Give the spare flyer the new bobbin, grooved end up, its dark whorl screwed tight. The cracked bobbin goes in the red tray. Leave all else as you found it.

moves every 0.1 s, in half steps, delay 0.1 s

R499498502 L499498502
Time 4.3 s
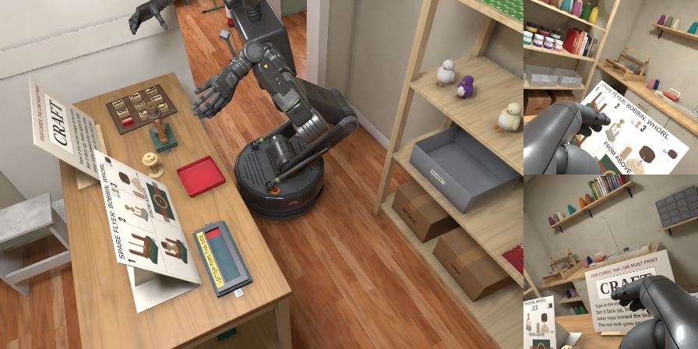C549 R379672595526539412411475462096t515488623i521606624m504606625r487607622l472604602e420651717 L438673478413546484491518598096t515512623i521394624m504394625r487393622l472396602e525714487

B501504503
B503513510
B506526519
B509539527
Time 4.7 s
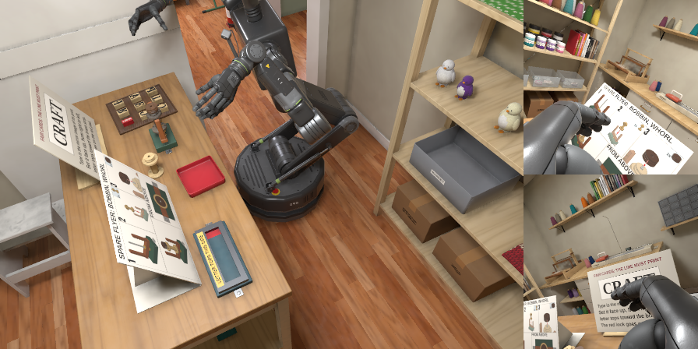C549 R380672588529539412412475460096t515488623i521606624m504606625r487607622l472604602e418651709 L442672472413546481488518598096t515512623i521394624m504394625r487393622l472396602e529714482

B511549533
B512555538
R501500498 B512557541
B512556540
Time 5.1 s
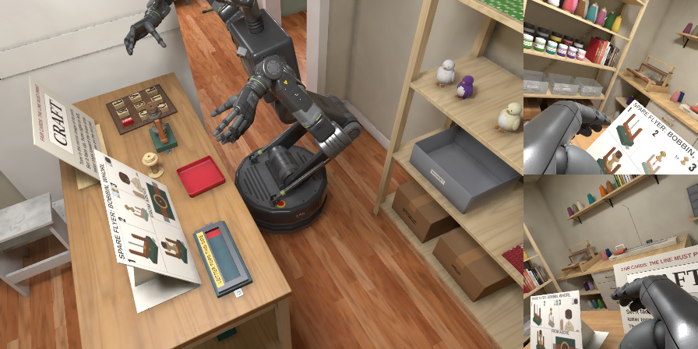C549 R386672550538540417417475450096t515488623i521606624m504606625r487607622l472604602e410651677 L461673442416546472477517596096t515512623i521394624m504394625r487393622l472396602e546714464

B511552537
B510545532
B508536526
B505524517
